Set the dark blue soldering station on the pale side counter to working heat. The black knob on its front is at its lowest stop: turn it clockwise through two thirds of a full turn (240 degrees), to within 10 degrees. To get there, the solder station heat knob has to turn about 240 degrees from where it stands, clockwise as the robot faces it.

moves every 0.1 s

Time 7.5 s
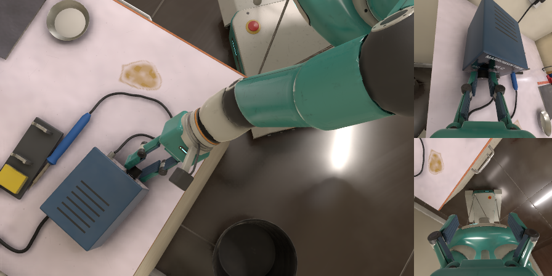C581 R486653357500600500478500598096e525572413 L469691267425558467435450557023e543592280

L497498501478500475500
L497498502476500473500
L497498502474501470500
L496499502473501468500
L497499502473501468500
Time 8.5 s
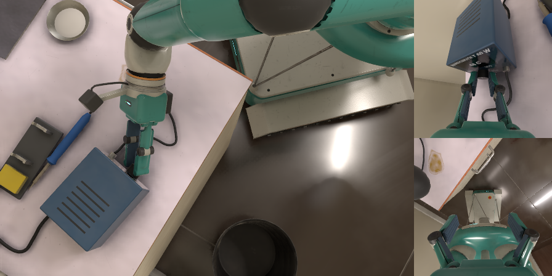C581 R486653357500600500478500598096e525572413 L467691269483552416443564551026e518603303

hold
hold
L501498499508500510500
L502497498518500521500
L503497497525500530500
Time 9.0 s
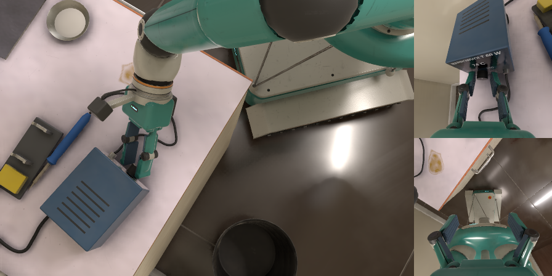C581 R486653357500600500478500598096e525572413 L467691269474559423434548558031e523598299

L503497497529500535500
L503498498530501534500
L504499498528501531500
L504500498526500528500
L503500498524500527500
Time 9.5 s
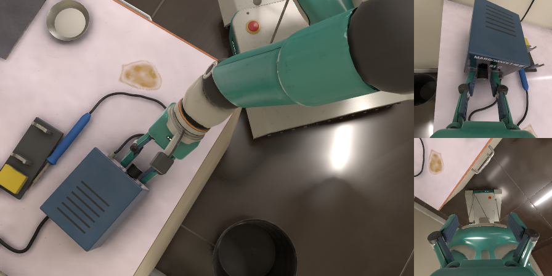C581 R486653357500600500478500598096e525572413 L469691267434563459429466562031e540591285

L503501499523501526500
L502500500520501523487
L501499500512501514500
hold
hold
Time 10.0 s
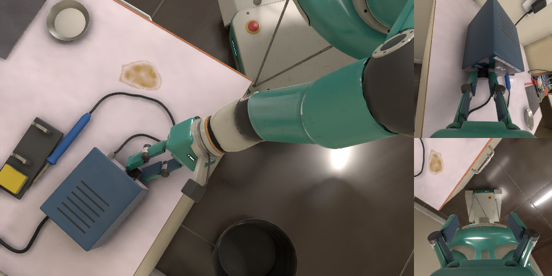C581 R486653357500600500478500598096e525572413 L470691267418551474443435550023e545595276

hold
hold
L499498501496500497500
L498498501487500486500
L497497501479500477500
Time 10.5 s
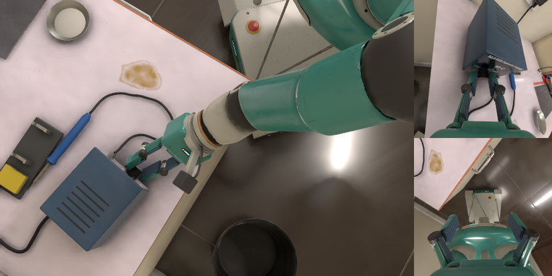C581 R486653357500600500478500598096e525572413 L469691267426558466435451558023e544593279

L497498502477500474500
L497498502477501473500
L497498502476501472500
L496499502473501469500
L496499502470501466500
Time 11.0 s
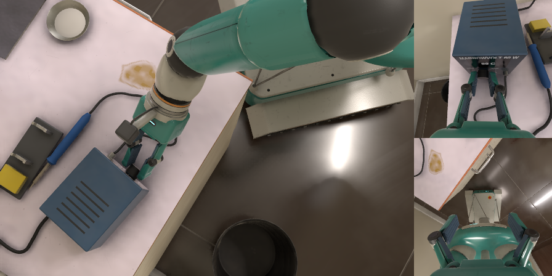C581 R486653357500600500478500598096e525572413 L468691268462566435426521564023e532592292

L497500502471501467500
L498500502475501471500
L498500502483501480500
L499499501493501491500
hold
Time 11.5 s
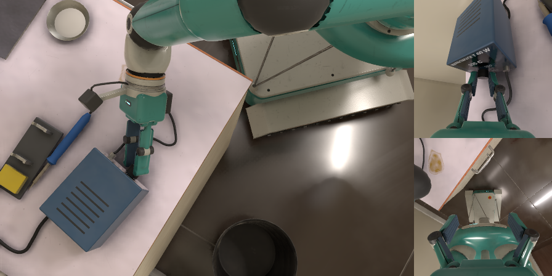C581 R486653357500600500478500598096e525572413 L467691269483551416443564551023e518604303

hold
L500498500500501500510
L500498500500501500508
hold
hold
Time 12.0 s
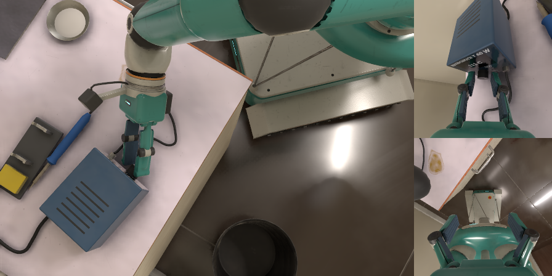C581 R486653357500600500478500598096e525572413 L467691269482551416443564551032e518603303

L501498502501500501500
L503494506504500504500
L505488512507500508507
L508479519509500511500
L510472523511500512521
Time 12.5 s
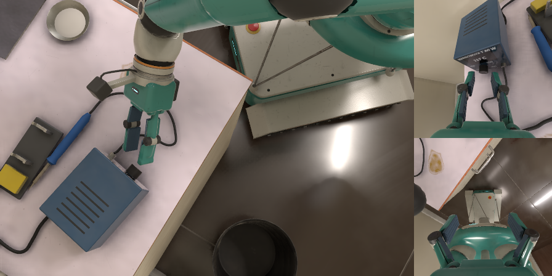C581 R486653357500600500478500598096e525572413 L470685275475558422436550558039e523596303

L513465525510500511500
L515462525508500510516
L513467521506499507500
L509475515504499503500
L504487508
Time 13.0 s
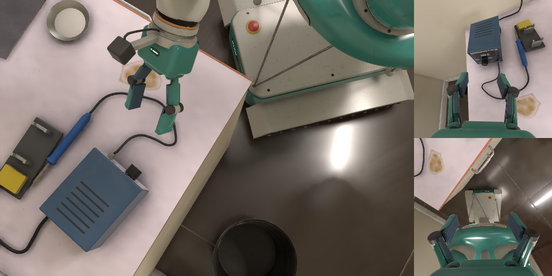C581 R486653357500600500478500598096e525572413 L476669286468563429430534563060e539580306

L502496503500500500500
L501499500
hold
hold
hold
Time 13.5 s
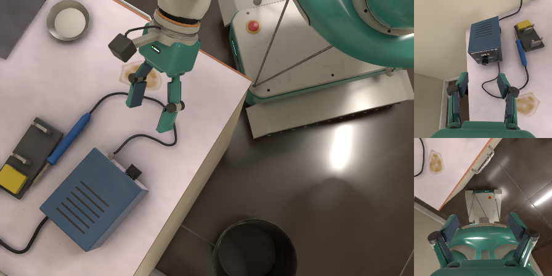C581 R486653357500600500478500598096e525572413 L476669286468563429430534563060e540579307

hold
hold
hold
hold
hold
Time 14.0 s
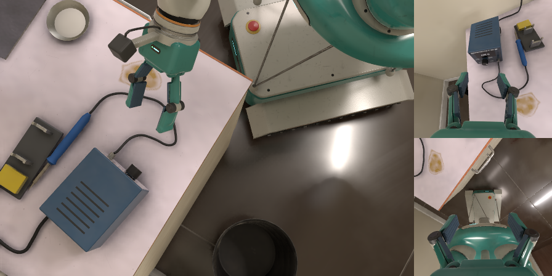C581 R486653357500600500478500598096e525572413 L476669286468563429430534563060e540579307

hold
hold
hold
hold
hold
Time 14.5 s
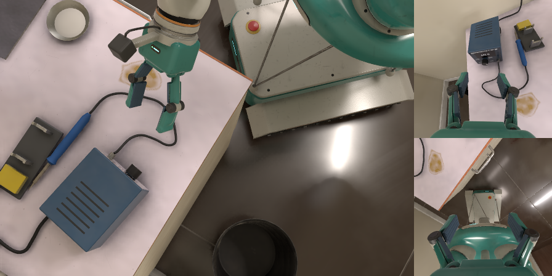C581 R486653357500600500478500598096e525572413 L476669286468563429430534563060e539579307

hold
hold
hold
hold
hold
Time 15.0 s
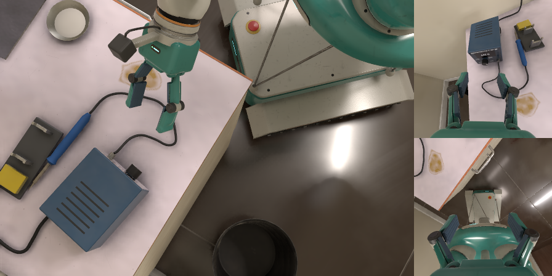C581 R486653357500600500478500598096e525572413 L476669286468563429430534563060e539579307

done
